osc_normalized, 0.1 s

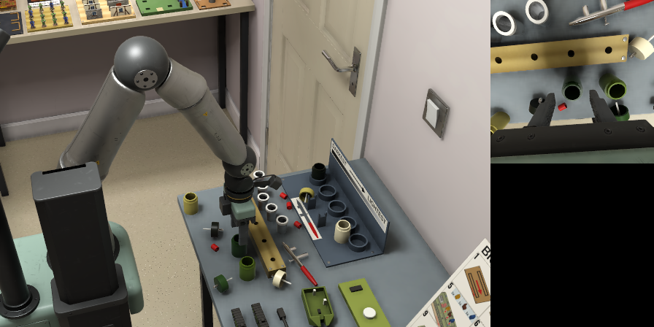R 22 -370 76, 0 0 -100, -100 0 0, 54. Base. Camera -1084 -27 1241, 74 -24 -63, -30 -95 1

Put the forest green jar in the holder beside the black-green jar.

[-0.001, 0.000, -0.013, 0.000, 0.000, 0.000, 0.01, 0.000, 0.000, 0.000]
